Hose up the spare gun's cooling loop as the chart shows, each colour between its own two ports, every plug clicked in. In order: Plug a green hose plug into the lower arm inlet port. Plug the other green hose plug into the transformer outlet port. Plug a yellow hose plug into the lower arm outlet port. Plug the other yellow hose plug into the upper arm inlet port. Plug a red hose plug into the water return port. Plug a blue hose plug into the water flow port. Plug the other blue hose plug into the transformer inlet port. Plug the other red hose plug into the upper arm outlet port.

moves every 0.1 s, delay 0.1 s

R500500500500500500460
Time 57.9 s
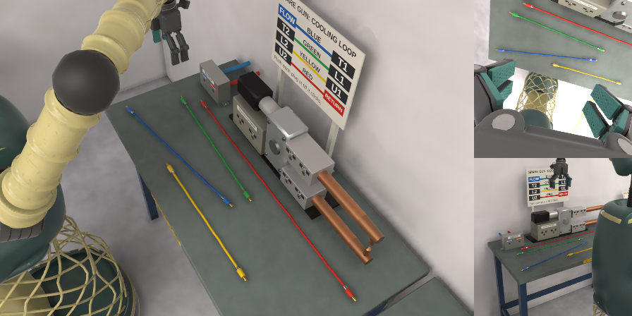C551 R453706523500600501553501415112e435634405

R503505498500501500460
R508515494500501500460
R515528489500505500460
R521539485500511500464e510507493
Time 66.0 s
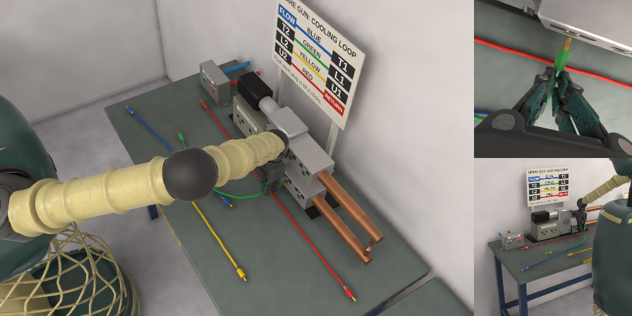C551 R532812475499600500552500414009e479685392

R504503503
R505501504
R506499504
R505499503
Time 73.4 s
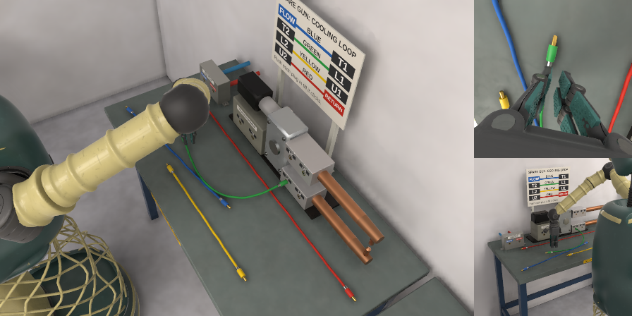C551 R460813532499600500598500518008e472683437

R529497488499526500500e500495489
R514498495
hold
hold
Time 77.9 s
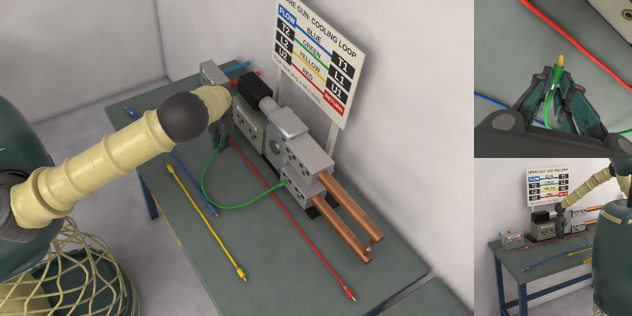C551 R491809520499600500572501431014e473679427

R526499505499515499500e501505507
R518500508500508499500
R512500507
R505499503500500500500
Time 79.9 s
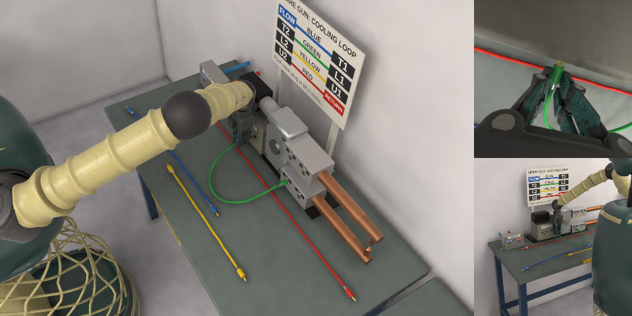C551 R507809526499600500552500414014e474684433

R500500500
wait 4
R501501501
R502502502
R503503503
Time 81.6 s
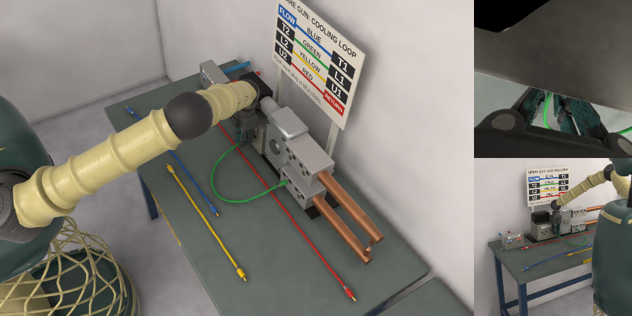C551 R510810528499600499552500414014e474686435

R510500507501500498500e502505502
R511500507
R509500506
hold
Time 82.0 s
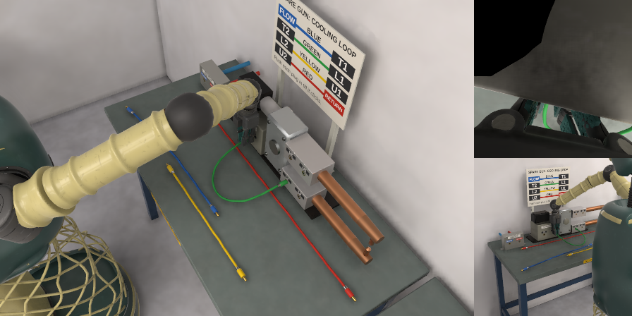C551 R512810529499600499552500414014e475688436

R506500504
R503500502
R501500501501500499500
R499500500
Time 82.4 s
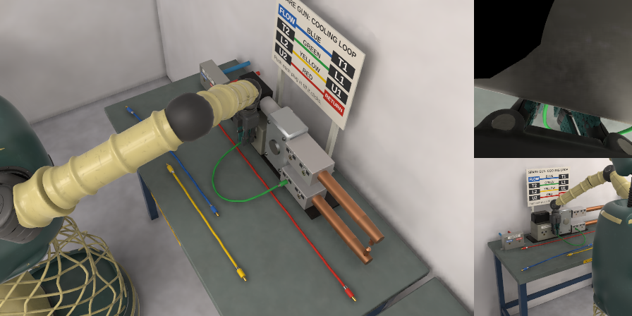C551 R512810529499600499552500414014e475688436

R498500500
hold
hold
R498500500500499500521
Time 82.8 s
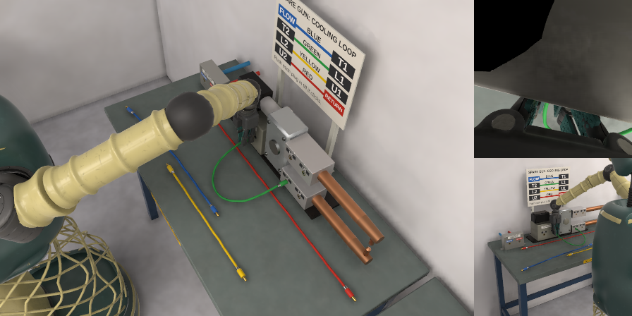C551 R512810529499600500551500414014e475687436

hold
hold
R500499500
hold
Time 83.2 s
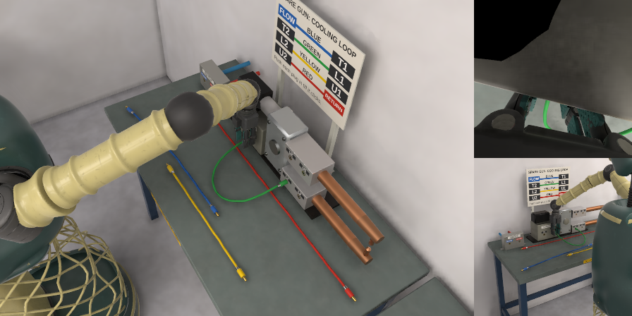C551 R511810529499600500552500415036e475687436

hold
R497494499
R493484496
R486478484500502500500
R477481466500505500500e492472469
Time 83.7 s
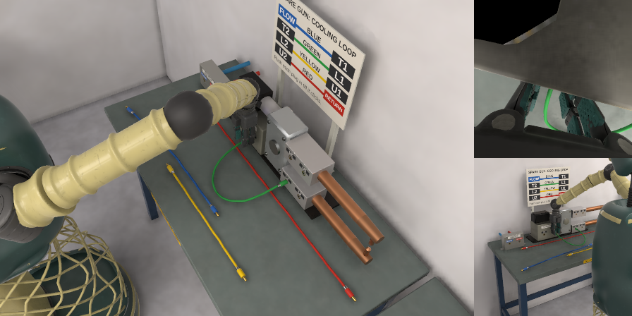C551 R510807528499600500552500415036e474684434

R474489450500511500500e491470459
R479497439500519500500e489470458
R485501434499525501500e487472459
R490502432499528501500e486475460
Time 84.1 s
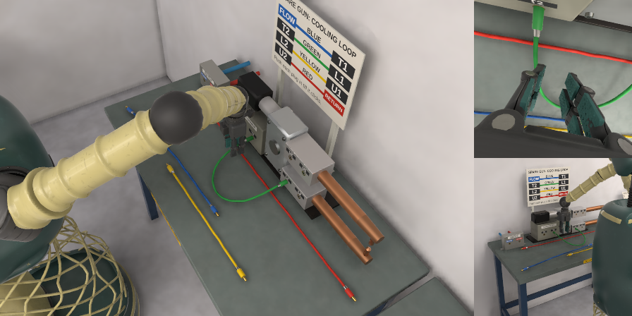C551 R501802508500600500537500407036e469671418

R493503431499528500500e485477460
R495503430499528500500
R496503430499528501500
R496503430499528501500e482482465
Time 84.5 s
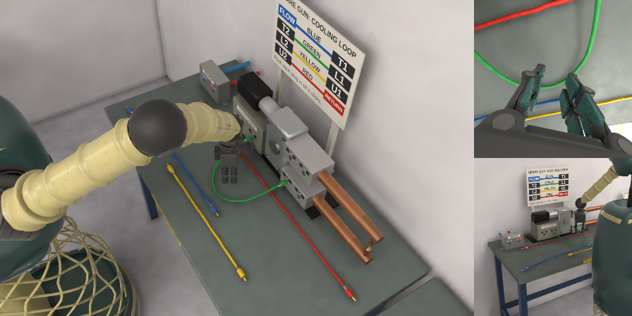C551 R498803478500600501496501400036e463660401

R496503431499528500500e482483467
R496503430499529500500e481484469
R497503431498528500500e481486472
R498503432498528500500e481488474
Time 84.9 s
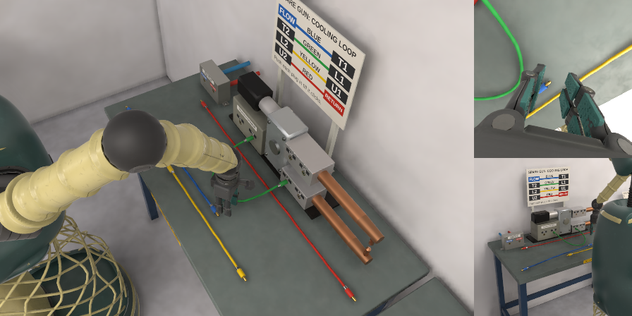C551 R496805448500600501454501411036e455653385

R501502437499526500500e483490476
R506502444499523500500e488494479
R511505455498519500500e496500485
R518509469498513500500e504507492
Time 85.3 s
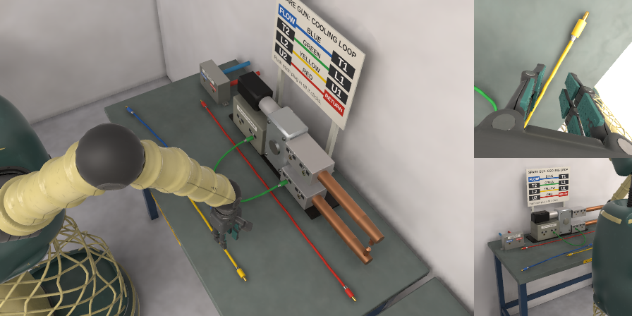C551 R497806420500600501424501435036e448649372

R517513483499507500500
R509516493499504500500
R502513498
R500505501
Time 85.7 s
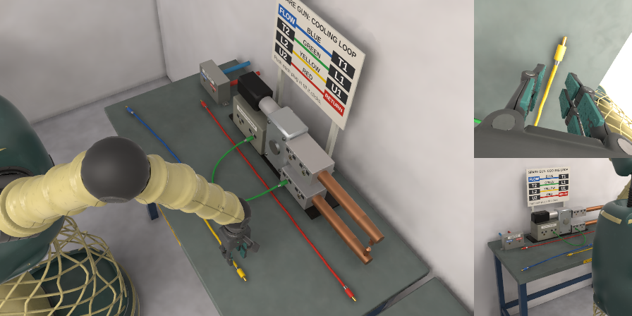C551 R503811411499600500416500446036e451653370

hold
hold
hold
R500509499
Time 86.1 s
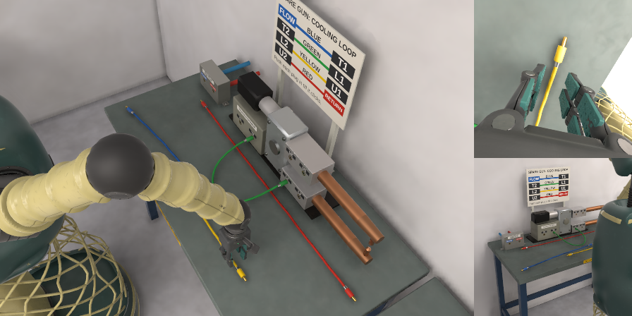C551 R503813411500600500416500446036e452653372

R500517499
R500520499
R500517500
R499512500e508508503
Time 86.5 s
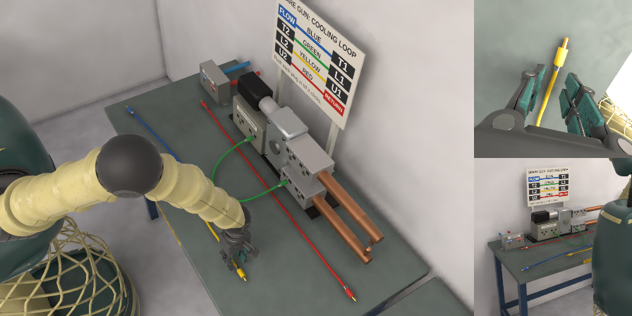C551 R503819411500600500416499446036e456656375

R499508500
hold
hold
R499499501
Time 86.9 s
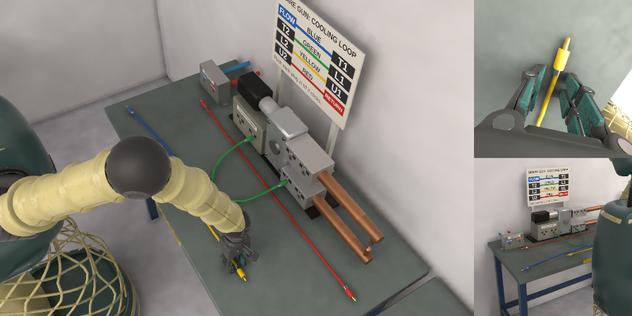C551 R503823411500600500416500446036e459659376

hold
hold
hold
R500500500500500500464
hold
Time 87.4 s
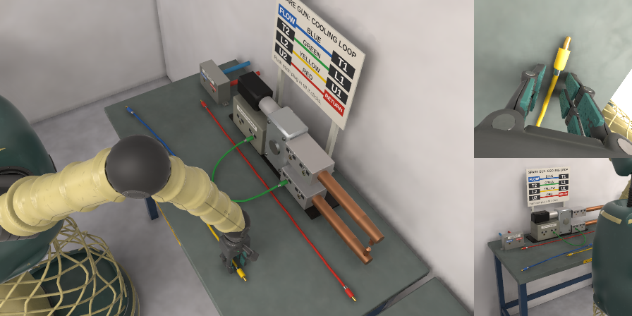C551 R503823411500600500416500446036e458659376

hold
hold
hold
hold
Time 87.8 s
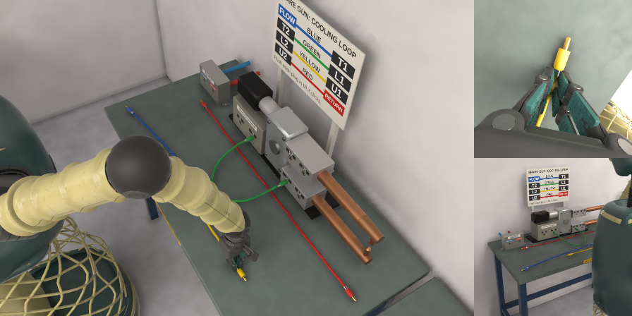C551 R503823411500600500416500446009e459659376

R500493501
R500481501500499500500
R505476509500492500500
R515480522500479500500e499504486
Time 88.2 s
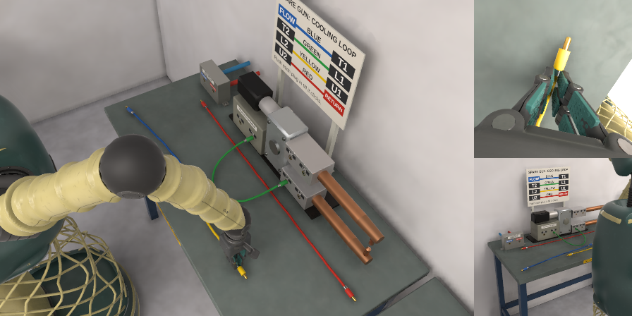C551 R503818411500600500417500444009e456657375

R523489531500470500500e510516486
R527495534500465500500e516522489
R526498534501463500500
R525497534501463500500
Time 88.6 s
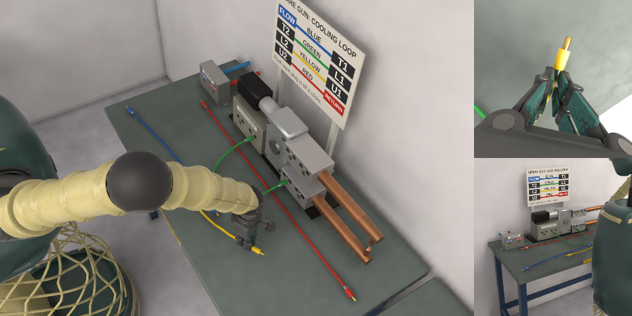C551 R513813425500600499451499413009e459662370

R525497535501463500500e518525500
R525498535501463500500e518526502
R525498534501463499500e518525505
R526497533501463499500e518524508
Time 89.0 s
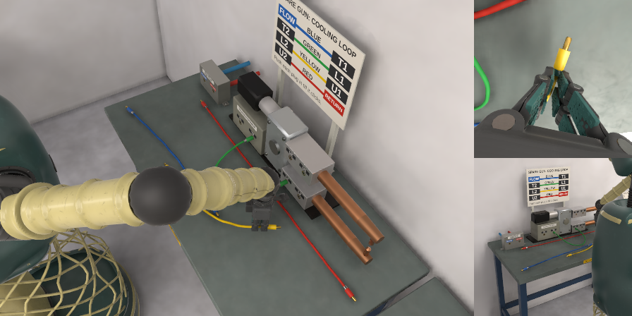C551 R524812440499600500506500400009e468673370

R525498530501467500500e516522511
R524499524501474500500e514520511
R521499517501484499500e510515510
R515499511500493499500e507509510
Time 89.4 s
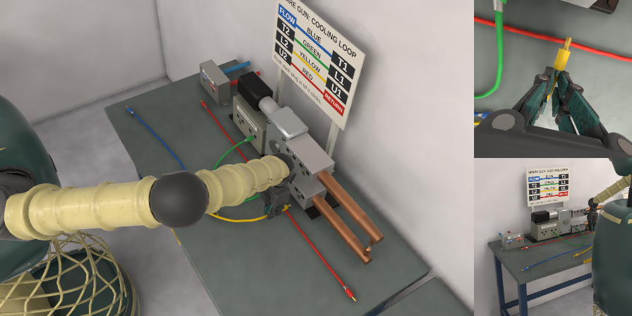C551 R535812452499600500549500413009e475683375

R509499506
R503499503
hold
hold
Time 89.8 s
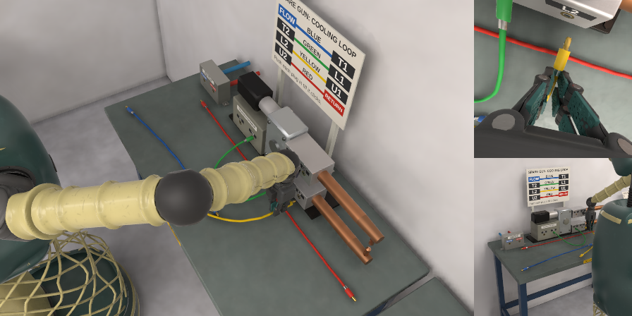C551 R539812454500600500552500414009e477686378

hold
R500500500
hold
hold
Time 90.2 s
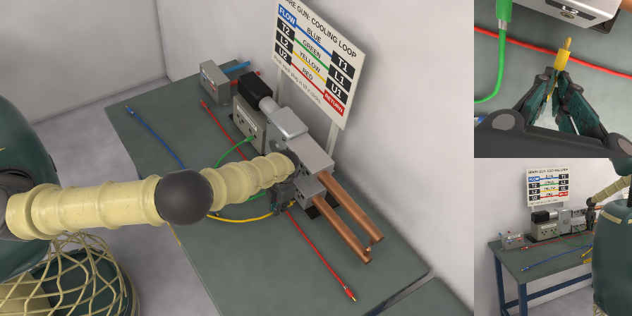C551 R539812454500600500552500414009e477686378

R500499504
R501499508
R503499510
R504499509
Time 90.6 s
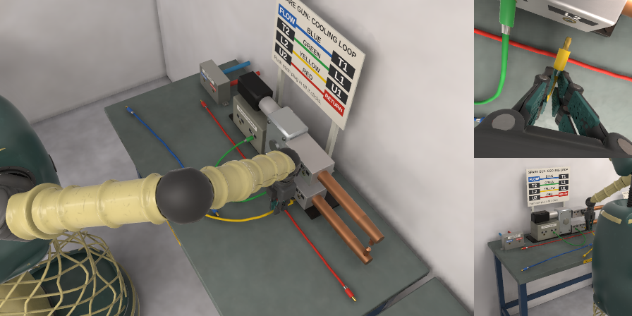C551 R539812456500600500552500414009e477686379

R503499506
R503500503
hold
hold
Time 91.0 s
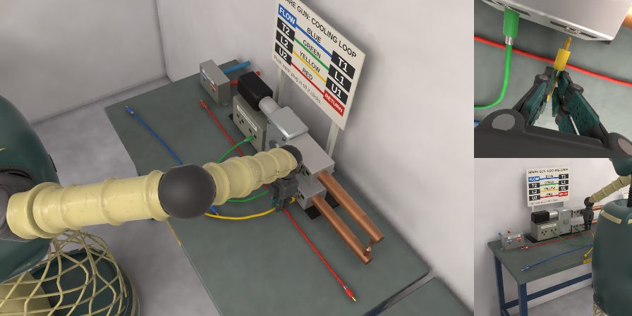C551 R541812458500600500552500414009e478686382

hold
R501500502
R502501504
R503502504
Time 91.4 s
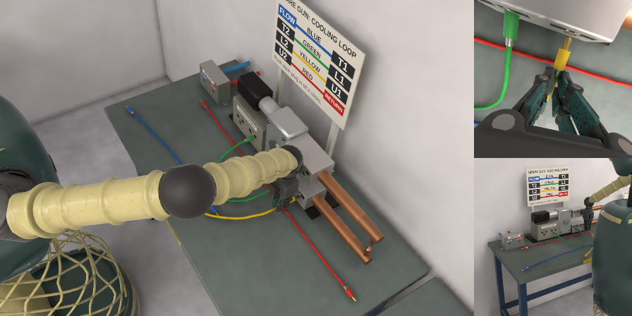C551 R541812459500600500552500414009e478687382

R504503504
R505501504
R506499504
R505499504
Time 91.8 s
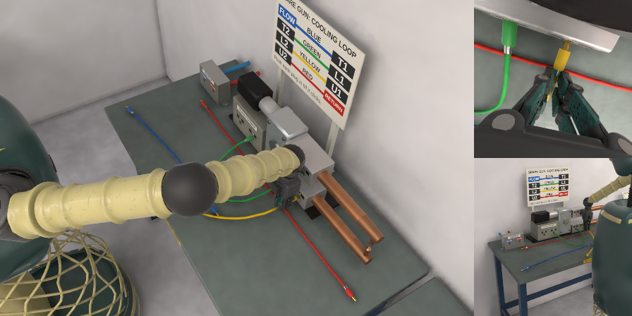C551 R543813460499600499551500414009e479688384

R503499503
hold
hold
R504499503
R507499505
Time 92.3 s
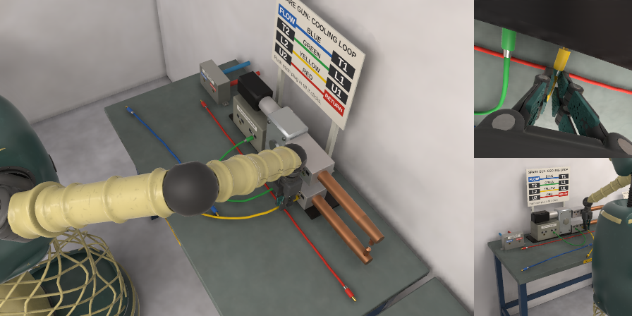C551 R544813460499600499551500414009e479688385

R509500507501500498500
R511500508
R510500507502499498500
hold
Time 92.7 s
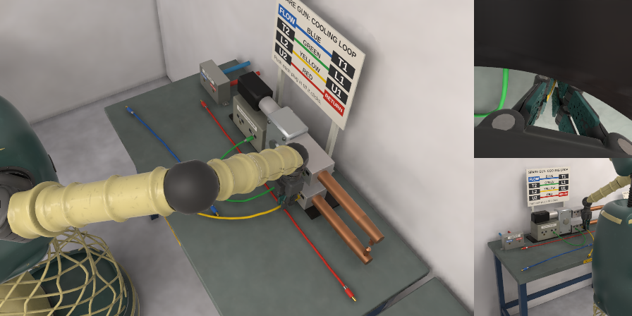C551 R546813461499600499551500414009e480689387

R505499505e500501497
R501499503501500498500e500500497
R499498502500500499500
R497498501
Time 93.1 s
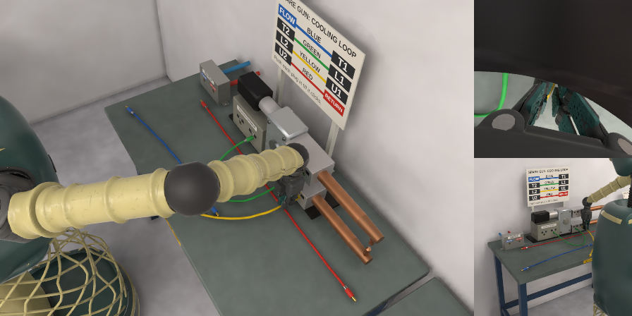C551 R546813461499600499551500414009e480690386

R497498500
R497498500501499500500
hold
hold
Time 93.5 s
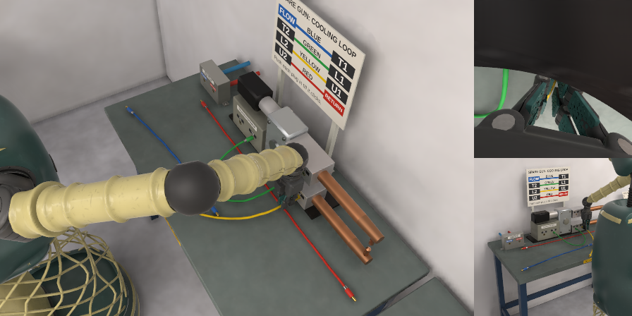C551 R546813461500600500551500414009e480689386

R497499501500500500527
hold
hold
hold
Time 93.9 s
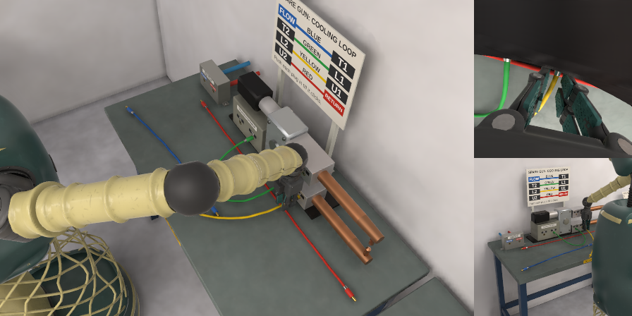C551 R545813461500600500551500414033e480689386

R498494499
R493483497
R479477497500496500500
R459481499500490500500e487481481
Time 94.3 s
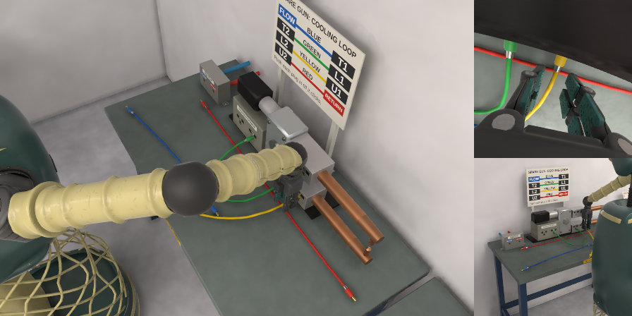C551 R544810460500600500551500414036e478687384

R448489501500482500500e487484479
R446496503500472501500e490490481
R447500504500465501500e493496483
R448502505500463501500e495498484
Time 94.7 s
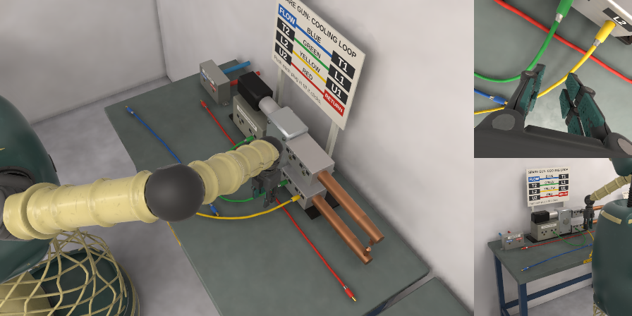C551 R524804461500600500573500431036e473679375

R448502504500463501500e496500486
R448501505500463501500e496500488
R448501505500463501500e497500491
R448501504500463501500e498500493
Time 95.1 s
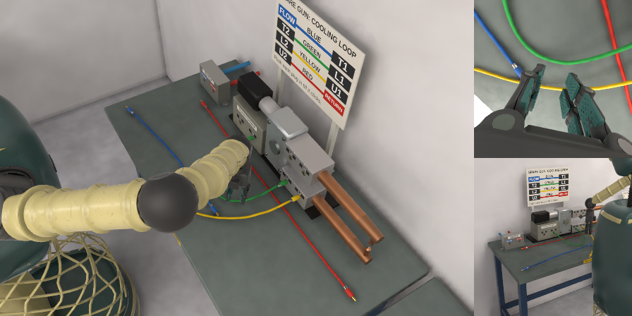C551 R501805462500600500598500481036e470678369

R448501505500463501500e499500495
R448501505500463501500e500501498
R448501505500463501500e500500501
R448501504500463501500e501499504
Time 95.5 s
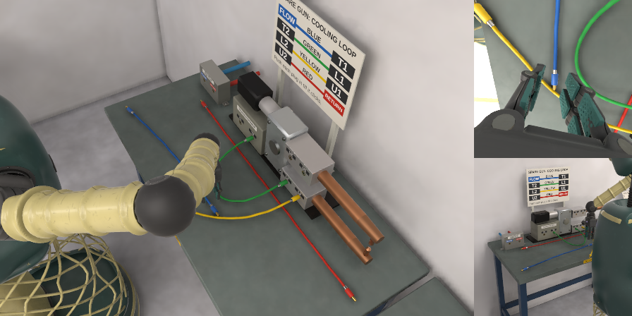C551 R478805464500600500593500537036e470678367

R449501504500463501500e502499508
R451502504500464501500e502498511
R455504504500469501500e503499514
R462508504500476501500e505501517
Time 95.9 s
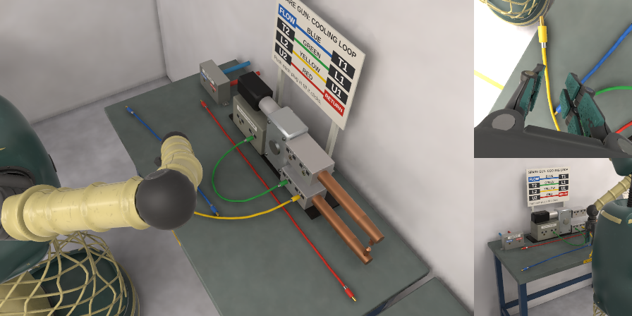C551 R456806466500600500558500581036e470676371

R474512503501485501500e507504516
R488515501500493501500e507507512
R497513500500497500500
hold
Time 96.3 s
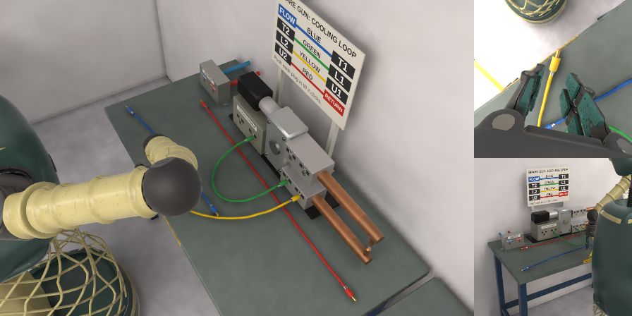C551 R444811467500600500536500593036e472677378

hold
hold
hold
hold
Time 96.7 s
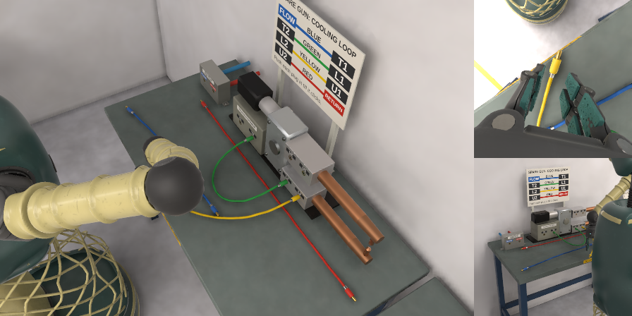C551 R444813467500600500535500594036e473678379

hold
R500500500
hold
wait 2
R498509500
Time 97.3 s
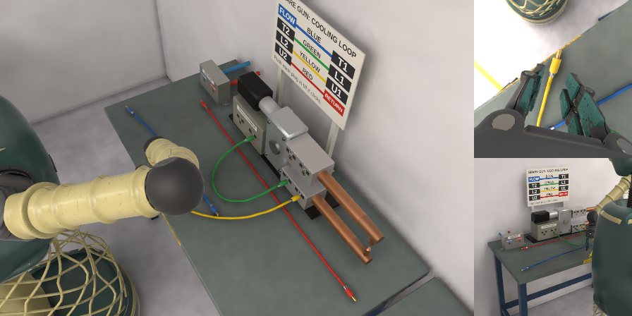C551 R444813467500600500535500594036e473678379

R497517500500501500500
R498520500
R499517500e508512508
R499513500
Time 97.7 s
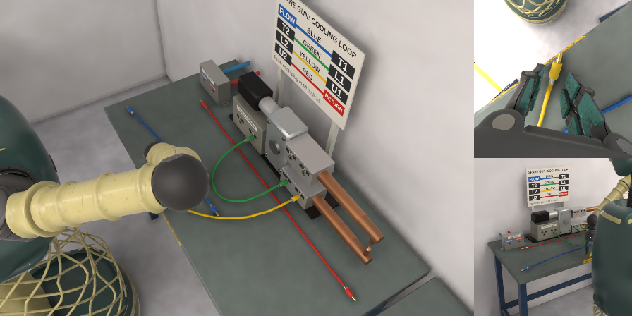C551 R444820467500600500536500593036e475681383

R499509500
hold
hold
R500500500
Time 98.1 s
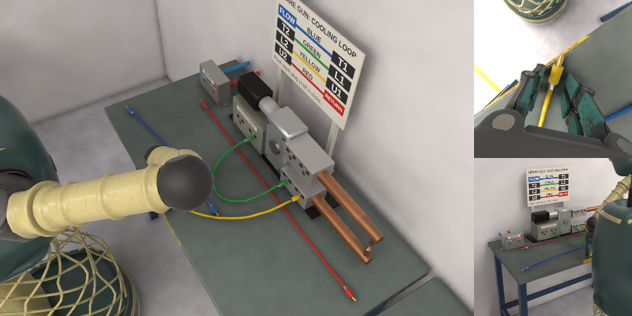C551 R443823467500600500536500593036e477684385

hold
R500500500500500500464
hold
hold
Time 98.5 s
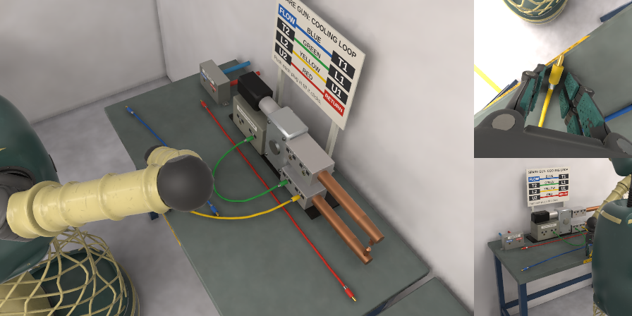C551 R444823467500600500536500593026e477684385

hold
R500498501
R500489500
R503479499500502500500
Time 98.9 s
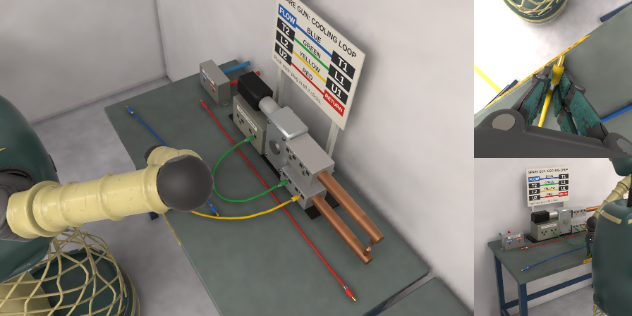C551 R444822467500600500536500593014e477684385

R518472497500508500500e489489472
R534471495500515500500e488493464
R545475493500524500500e487494466
R548480493499531500500e489496473
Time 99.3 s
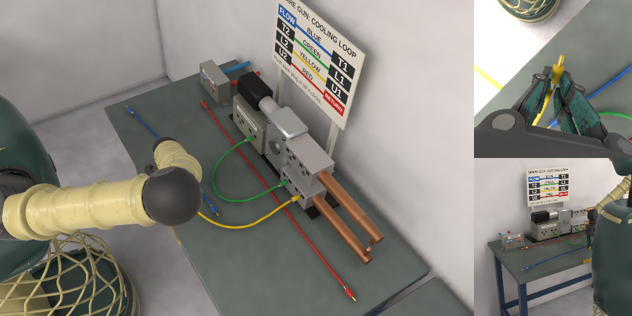C551 R454810465500600501551500586014e472679374

R548481494499534500500e491497479
R548481493499535499500e492495484
R548481492499534499500e492494488
R548481493499534499500e493494492
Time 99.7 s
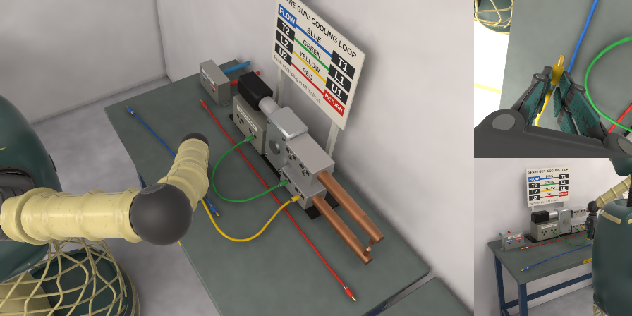C551 R475802462499600500587501549014e468678363

R548482493499535499500e494494496
R549482494499535499500e495493499
R548481493499534499500e496492502
R547482493499534499500e497492505
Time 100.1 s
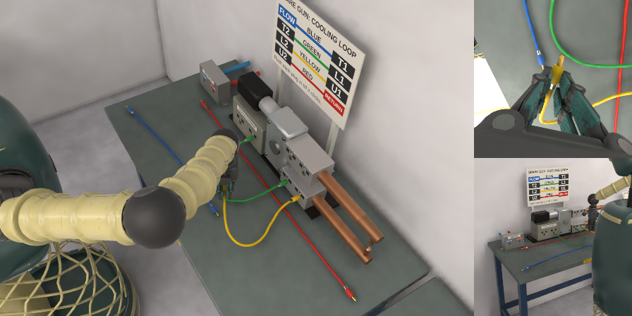C551 R497794458499600500600501498014e466676360

R548482493499534499500e498492508
R548481493499534499500e499493510
R548481493499534499500e500493512
R547482493499534499500e501493515
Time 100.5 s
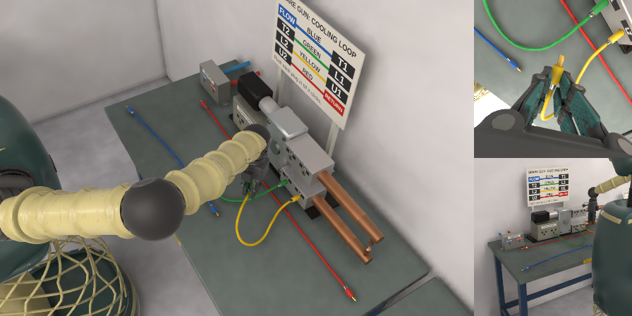C551 R518786455499600500585501448014e465673362

R544484496500530499500e503495517
R539487499500525499500e505497519
R532492504499516499500e507501519
R525496508499508499500
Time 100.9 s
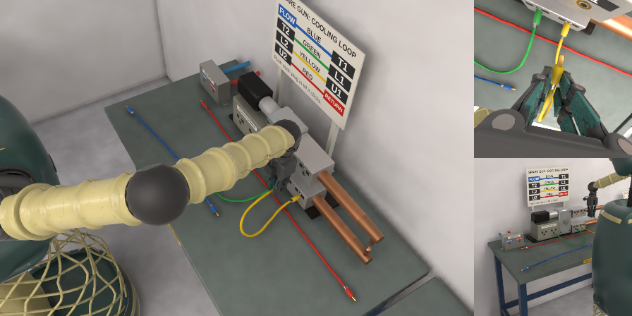C551 R537779454499600500556501417014e466671370

R518499508500503499500
R511499507500501499500
R504499503
R501499501
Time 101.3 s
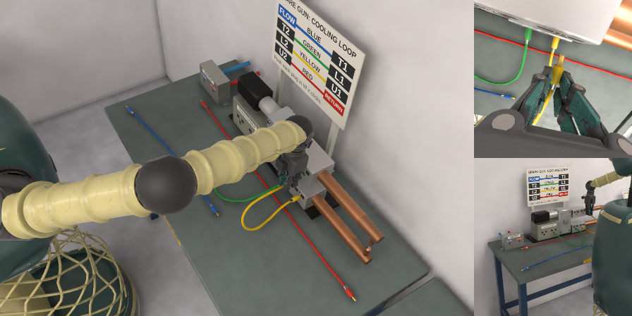C551 R544779457499600500552500414014e469673376

hold
hold
R500500504
R501500508
R502500510
